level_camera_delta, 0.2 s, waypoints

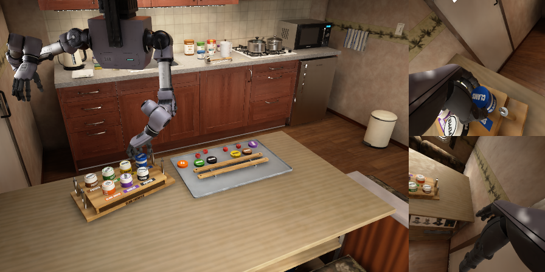R -776 482 1279, 0 100 0, -10 0 -99, 96, tips 15 -12 123, 26 105 124, 5 106 125, -16 106 122, -40 102 103. L -286 731 1147, 0 100 0, 100 0 8, 46, tips 16 -17 124, 23 -78 125, 5 -77 125, -12 -43 55, -28 -40 51. Base. Camera 1673, 0 48 88, 100 -1 0

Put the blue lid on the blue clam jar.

L500504500500500500485t502466490i499517497m500516496r500501501l500500500 B500500500
